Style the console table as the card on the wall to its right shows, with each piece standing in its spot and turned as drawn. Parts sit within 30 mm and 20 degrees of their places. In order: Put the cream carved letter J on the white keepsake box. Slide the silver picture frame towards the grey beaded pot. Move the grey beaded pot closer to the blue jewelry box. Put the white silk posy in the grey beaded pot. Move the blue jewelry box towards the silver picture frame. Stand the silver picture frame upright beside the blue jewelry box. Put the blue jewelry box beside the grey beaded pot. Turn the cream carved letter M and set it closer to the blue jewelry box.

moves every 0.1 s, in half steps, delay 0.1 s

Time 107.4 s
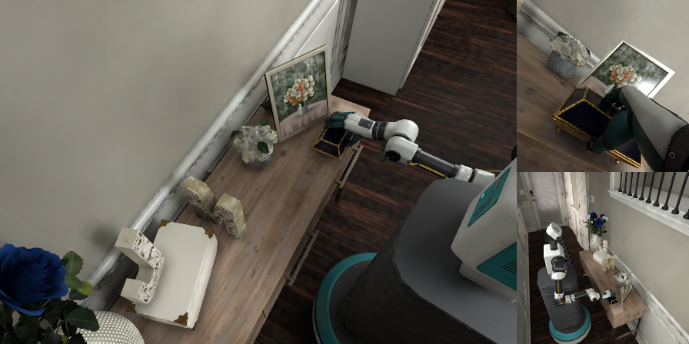C558 R553743434453584527428445542083t516497625i520596625m504596625r487596622l473593608e653713358

hold
R499478497
R498460499t498540499
R502446501500506500500
R506442502500514500500
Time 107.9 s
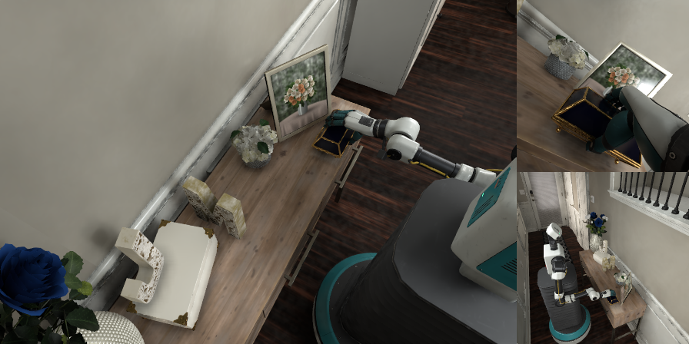C558 R553740434453584527428445542083t516497625i520595625m504596625r487596622l473593608e653712359

R514456504500524500500
R521476507501532498500
R529488508501536498500
R534492506502536501500
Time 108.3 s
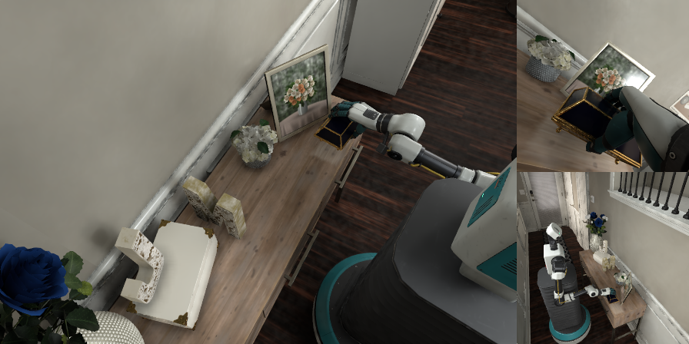C558 R557731436458584534435446554083t516497625i520595625m504596625r487596622l473593608e652713355

R542498504502534501500
R542500503501532498500t497540499i500476501m501486500
R536502502501526498500
R525500502502516501500
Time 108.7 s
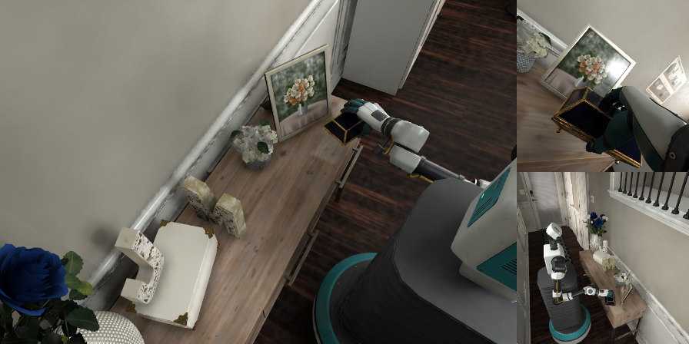C558 R564731438467584543449446567083t516497625i520595625m504596625r487596622l473593608e653713349

R513500499503508499500
hold
R499496497
R498494499500500500500
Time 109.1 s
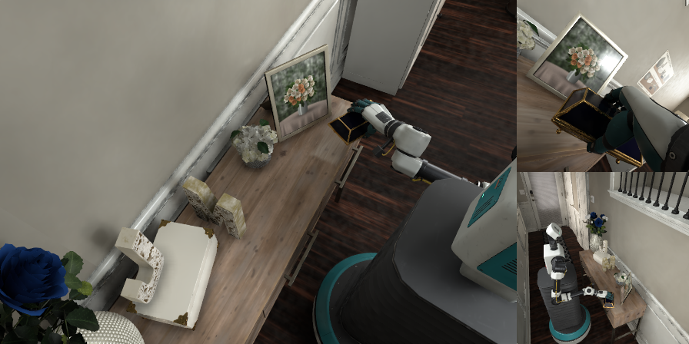C558 R569731438472584547457445571084t514497624i521595626m504596626r487596622l473593608e655713348

hold
Rt500540499r501492501 B499501506
R499496497 B498502518
B497504531
B496506542
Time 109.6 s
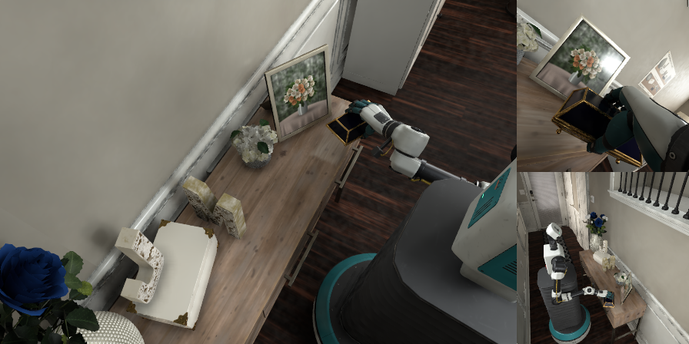C558 R566731437470584546455445571083t514497624i521595626m504596626r487596622l473593608e654713349

B495507552
B494508561
B493508568
B492509572
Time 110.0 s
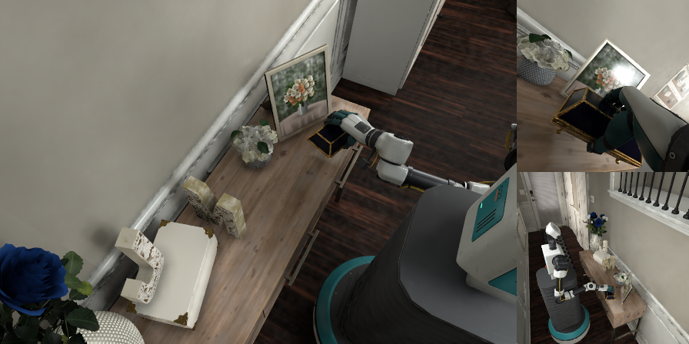C558 R547731425464584541445445563083t515497624i521595626m504596626r487596622l473593608e647713351

B492510575
B492509575
B492509573
Rt501539499r501493500 B493509569
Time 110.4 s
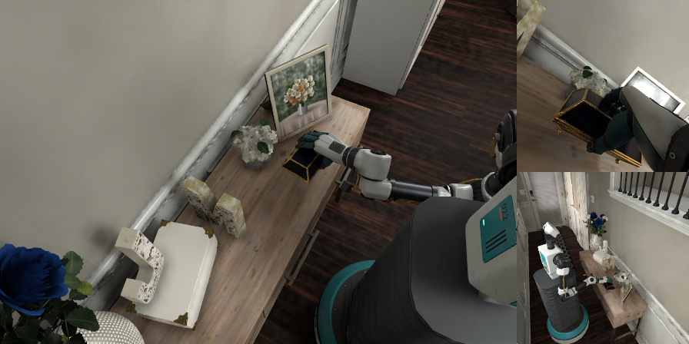C558 R527731407456584533433445551083t515497624i521595626m504596626r487596622l473593608e638713354

B494508563
B494507553
B495506545
B497504533
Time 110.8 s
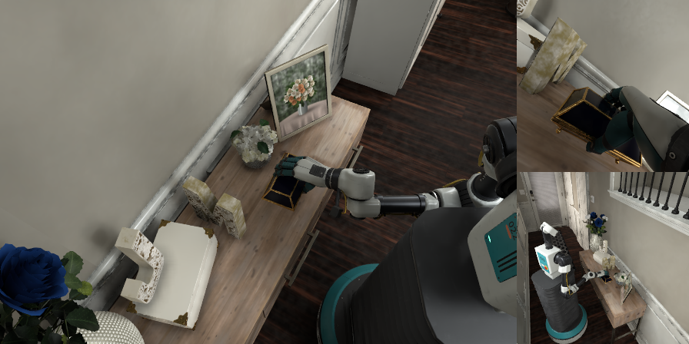C558 R510731383451584524424445536083t515497624i521595626m504595626r488596622l473593608e630713355

B498502520
B499501508
hold
hold
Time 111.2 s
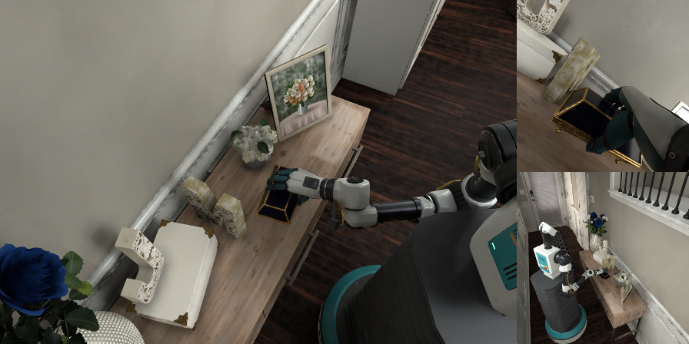C558 R504731373449584519422445529083t516497624i521595626m504595626r488596622l473593608e627713355

hold
hold
R500498506500504500500
R498502516500510500500
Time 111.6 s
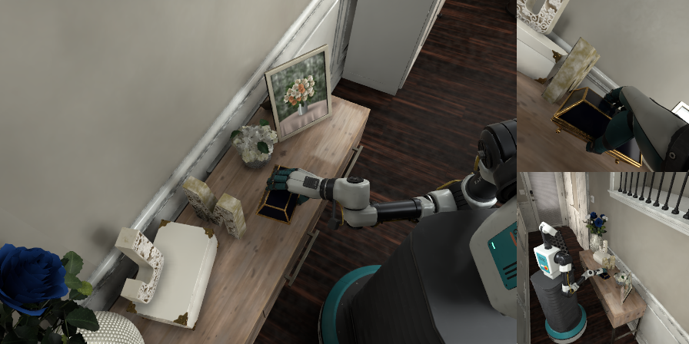C558 R504731373449584519422445530083t516497624i521595626m504595626r488596622l473593608e627713355

R497510529502516501500
R496518535503520499500
R497530527503516499500
R498536514500510500500
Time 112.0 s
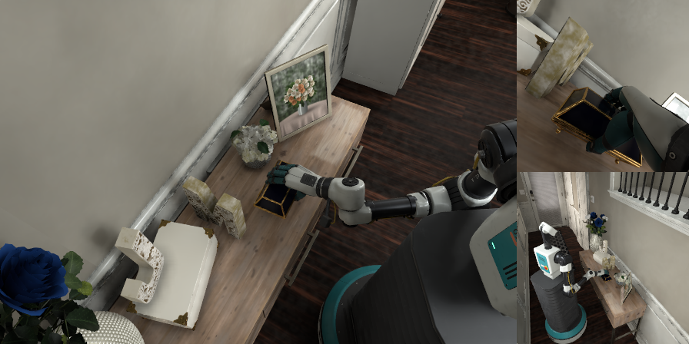C558 R503735379451584525425445537083t516497624i521595626m504595626r488596622l473593608e625713358

R500534504
R500524500t500529501i499481501m500490499r500494501
R501510498t500510501i500494501m500497500r500498500
Rt500499500i500501500m500501500r500501500l500501500
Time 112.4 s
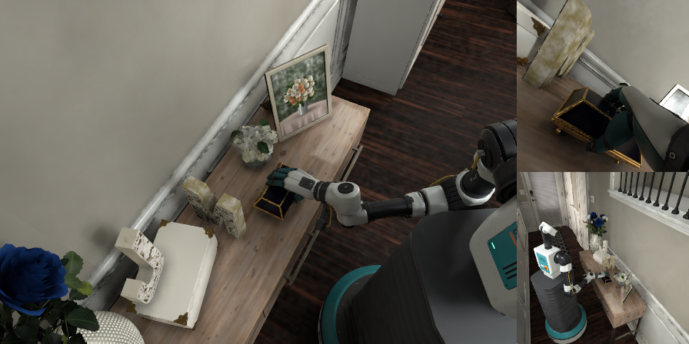C558 R503742381452584527427445541084t516497624i521595626m504595626r488596622l473593608e623713358

Rt500497500i500503500m500503500r500504500
Rt500496500i500505500m500505500r500505500l500504498
Rt500488496i500517494m500518496r500517496l500519488
Rt499486493i500515494m500515496l499518489
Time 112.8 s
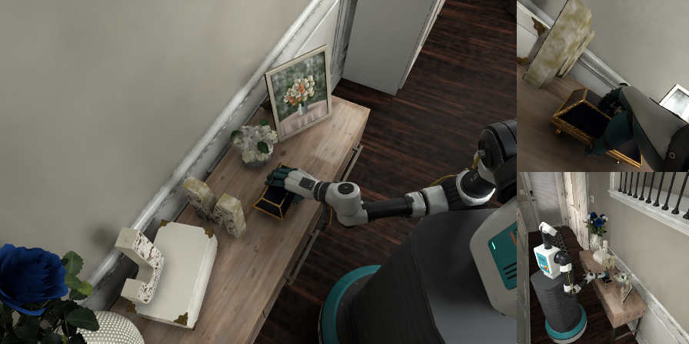C558 R503743381452584527427445541093t516491624i521599626m504598626r487599622l473594607e624713359

R499500497t499487493i500510495r500510496
Rt499496498
Rt500502501
hold
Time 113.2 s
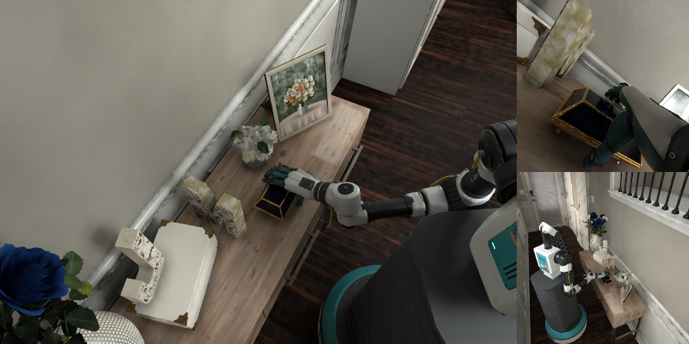C558 R503743381452584527427445541096t515478618i521613620m504613622r487613617l472609599e623713358

Rl499503498
hold
hold
Rl500499500
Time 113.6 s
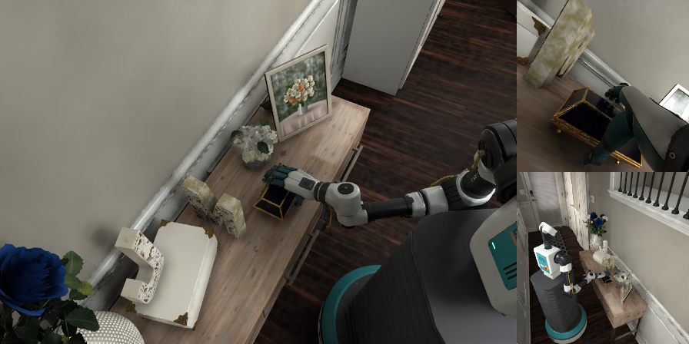C558 R503743381452584527427445541096t515481619i521613620m504613622r487613617l472612597e623713358

Rl500499501
hold
hold
R508482492
